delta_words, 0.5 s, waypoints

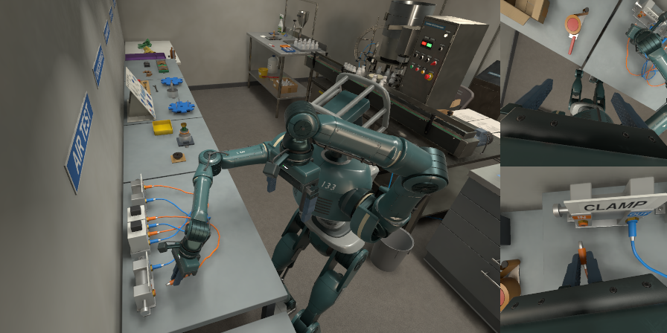R -207 869 562, -36 91 -21, -50 0 87, 12. L 110 451 503, 0 100 0, -59 0 81, 110. Base. Camera 952, 3 58 82, 100 -5 0

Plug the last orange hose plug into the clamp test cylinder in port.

R left 21 down 32 near 8 cw 10 close 12 L right 0 B500500500
